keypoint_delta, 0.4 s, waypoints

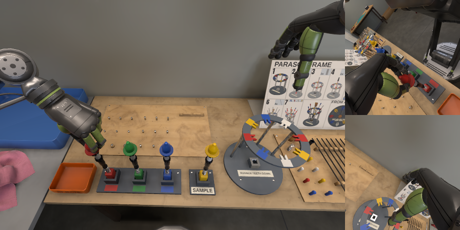R 252 208 323, 0 100 0, 0 0 100, 96, tips 15 -12 123, 21 106 124, 4 106 125, -13 107 122, -28 104 102. L -218 382 231, 0 100 0, -92 0 38, 16, tips 16 -31 124, 24 -63 125, 6 -61 125, -10 -43 56, -22 -42 51. Base. Head 0 49. Camera 620, 0 75 66, 100 0 0

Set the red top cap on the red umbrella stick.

R501500500 L502500499526500507473500494t501488496i499508497m500505498r500500500l500500500 B500500500
